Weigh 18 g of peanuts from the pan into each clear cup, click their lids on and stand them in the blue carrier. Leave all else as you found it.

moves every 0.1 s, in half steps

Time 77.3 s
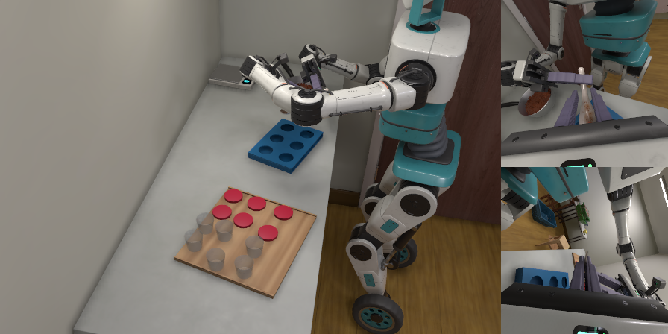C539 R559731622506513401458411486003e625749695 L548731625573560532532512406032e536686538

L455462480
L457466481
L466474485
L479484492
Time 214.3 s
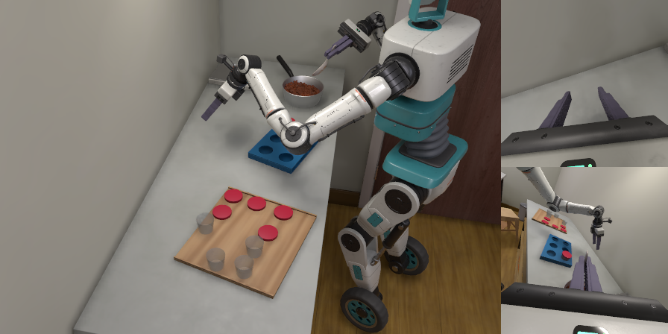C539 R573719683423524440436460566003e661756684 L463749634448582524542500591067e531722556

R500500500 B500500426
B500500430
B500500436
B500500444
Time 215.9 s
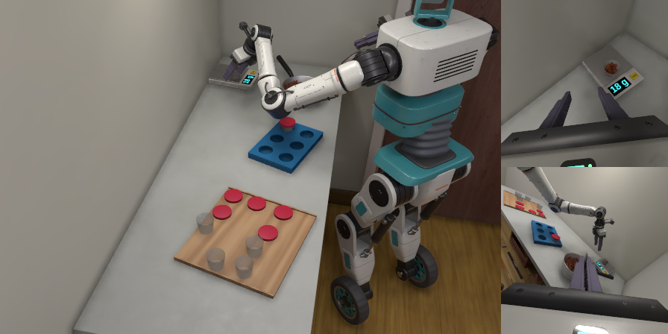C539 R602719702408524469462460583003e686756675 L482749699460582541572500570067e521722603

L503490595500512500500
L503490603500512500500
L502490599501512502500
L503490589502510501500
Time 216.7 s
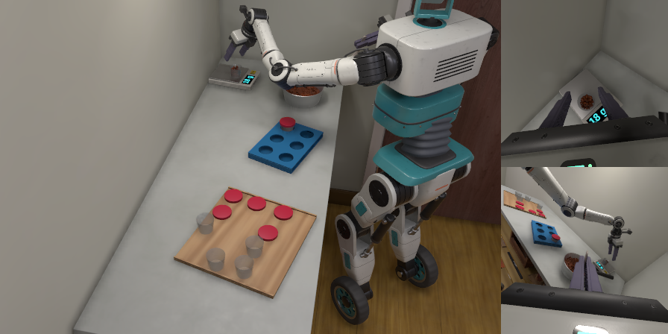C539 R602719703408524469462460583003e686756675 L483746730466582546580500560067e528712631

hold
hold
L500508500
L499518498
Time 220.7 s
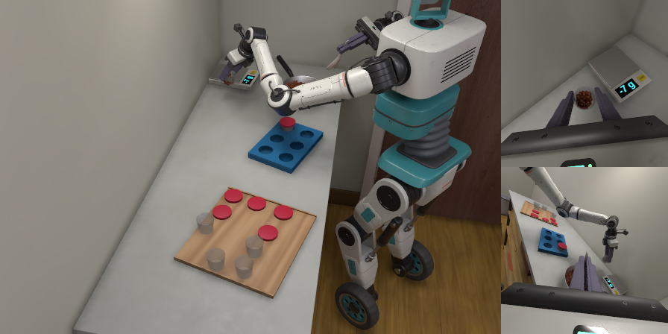C539 R584719692416524452446460574003e670756682 L477749694459581541570500571051e526718595

L499500498 B500500574
B500500574
B500500572
L500500500 B500500568
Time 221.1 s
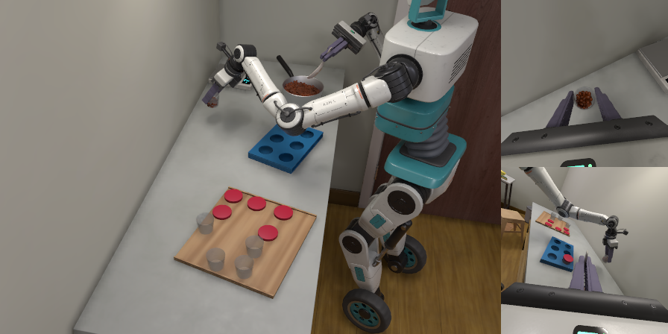C539 R566719675429524434431460560003e652757685 L462749654451581531553500585051e532718568

B500500562
B500500554
L501500502 B500500543
R501500502 B500500532
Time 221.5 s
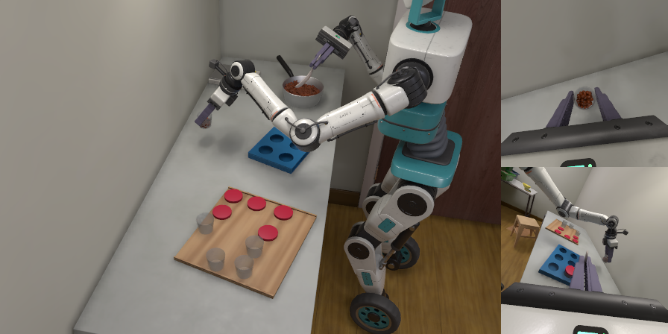C539 R555719658443524421420460545003e639757685 L456749617446581521535499594051e540718549

L501500504 B500500519
R501500502 B500500507
R501500504 L499498504
hold
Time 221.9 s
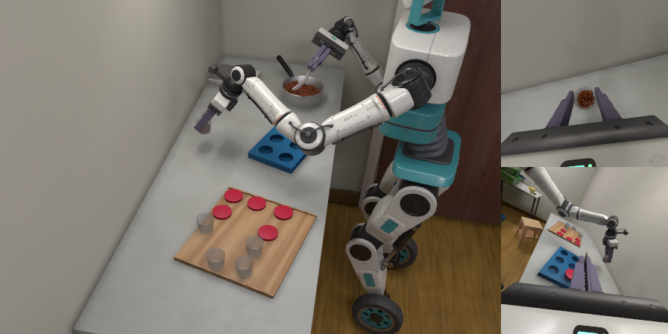C539 R553719656446524419419460543003e637757685 L456749611445581519532499595051e542718546

R500500500 L500500500
hold
hold
hold
L505500496500504500500
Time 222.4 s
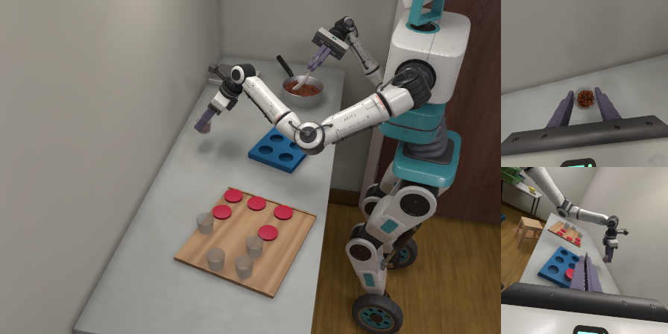C539 R553719656446524419419460543003e637757685 L456749611445582519532500595051e542718547

L512502490500510500500
L522504481500520500500
L530506475500530500500
L544508464500540500500
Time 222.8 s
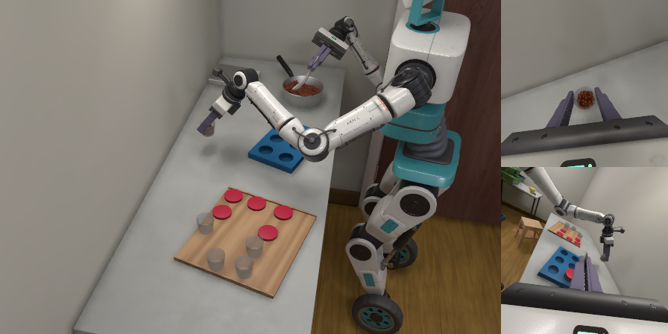C539 R553719656446524419419460543003e637757685 L460750608447581524542500591051e545719538

L556510457499550498500
L566512447499560498500
L576514440499566498500
L581514437500570500500
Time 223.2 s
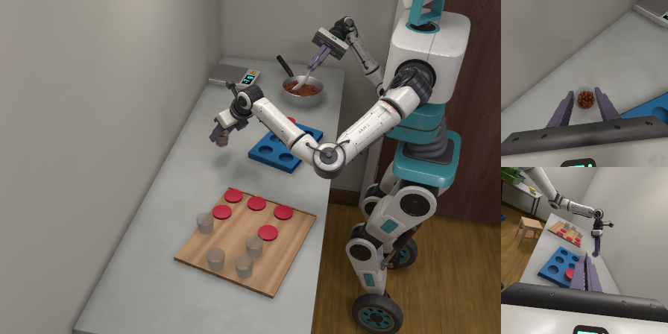C539 R553719656446524419419460543003e637757685 L475753596464582545578500562051e554717518

L583514434502572499500
L584514432499574498500
L586514431499572498500e529484462
L584512432499570498500
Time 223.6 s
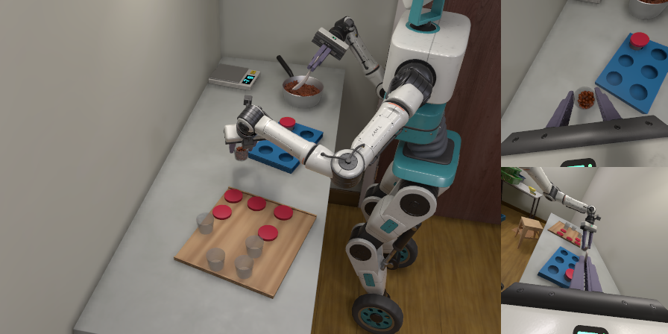C539 R553719656446524419419460543003e637756685 L493756582492582557599501513051e562713505

L578514433499566498500
L568514441499558498500
L554518451499546498500
L533534470499528498500
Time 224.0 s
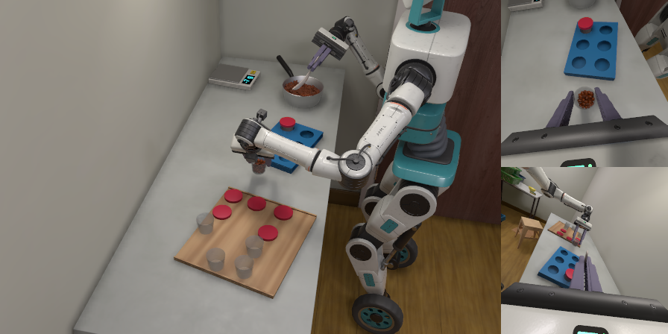C539 R553719656446524419419460543003e637756685 L508759569516582555595501470051e565710501

L513550488499512498500
L503546497
L502532499
L500516500
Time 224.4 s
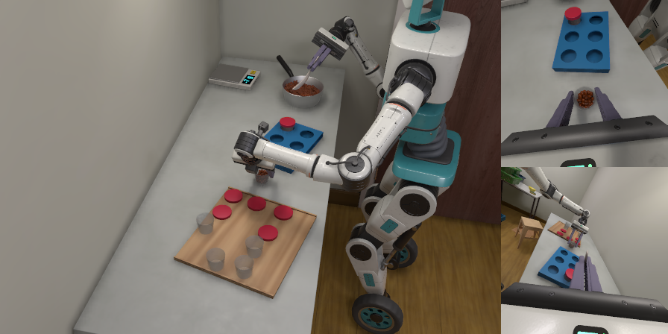C539 R553719656446524419419460543003e637756685 L510767567520582554594500465051e566713502

hold
L500500500
hold
L500500500500500500516
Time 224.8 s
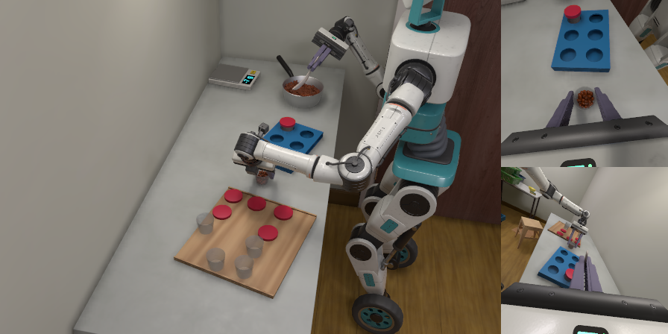C539 R553719656446524419419460543003e637756685 L510768567520582554594500465051e566713502

hold
hold
hold
L500498500
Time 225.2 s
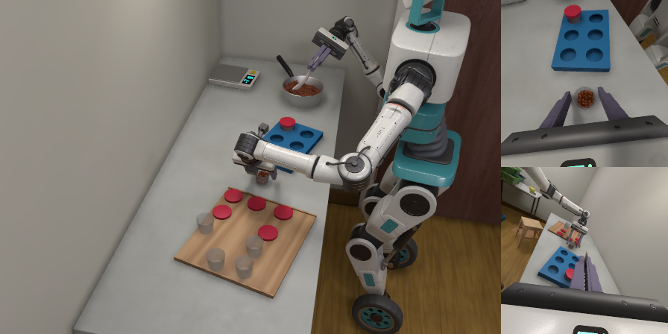C539 R553719656446524419419460543003e637756685 L510768567520582554594500465067e566713502

L500490500
L500478500
L499458498
L496440495500498500500
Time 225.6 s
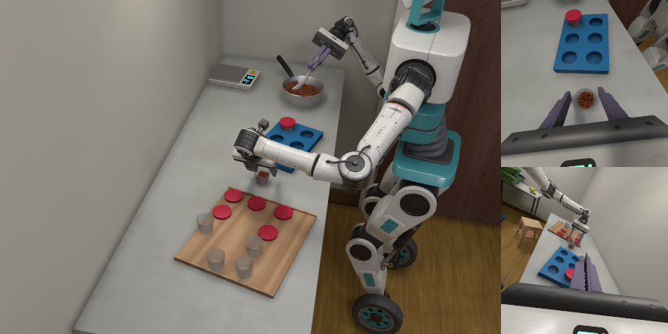C539 R553719656446524419419460543003e637756685 L510763567520582554594500465067e565711501

L481436478496492501500
L462446457494484500503
L449468438492476500500
L439490426492472500500
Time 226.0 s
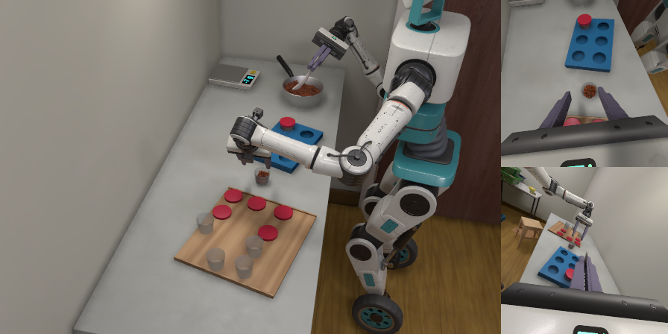C539 R553719656446524419419460543003e637756685 L503752558514584552597499476067e564706500

L435500419490470501500
L432502418488468501500
L432502418488468501500
L435504419488468501500
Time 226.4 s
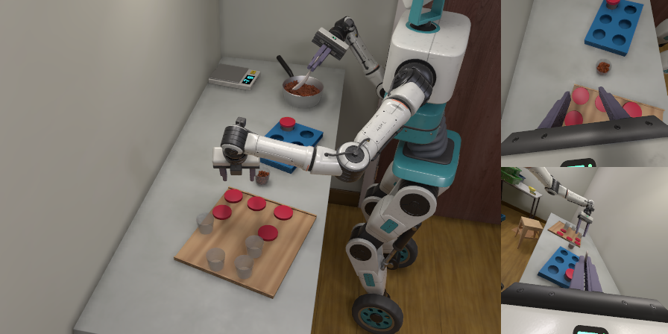C539 R553719656446524419419460543003e637756685 L488752540502588548600498500070e561703502

L441508428490472503500
L451512439492478502503
L470518463494486502500
L487520485496494501500
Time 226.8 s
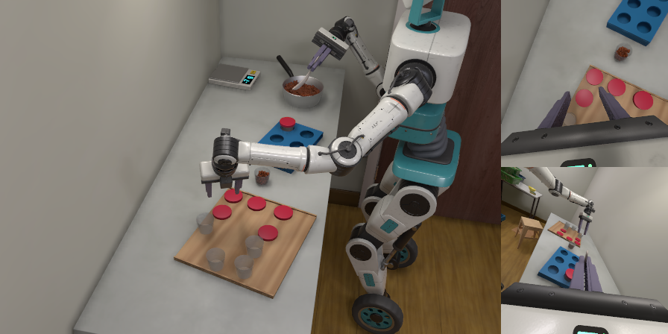C539 R553719656446524419419460543003e637756685 L478754528493590543599499517070e557702505

L496516495496498501500
hold
hold
hold
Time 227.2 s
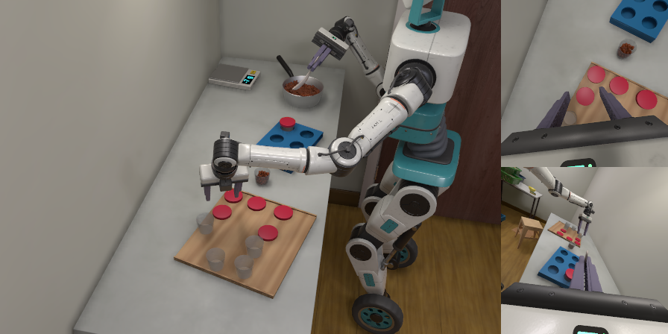C539 R553719656446524419419460543003e637756685 L478756527493591541598500517073e557703505

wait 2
L498508501
L498518501
L499532502
L497544503
